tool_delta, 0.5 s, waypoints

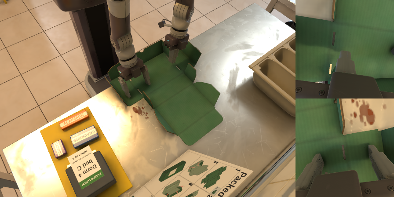R -15 757 463, 26 90 -35, -80 0 -60, 94. L 136 730 598, -7 96 -27, -81 -21 -55, 0. Base. Camera 776, 3 88 48, 100 -4 0

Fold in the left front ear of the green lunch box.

R494501510501499499501 L512496496499503500501 B500500500
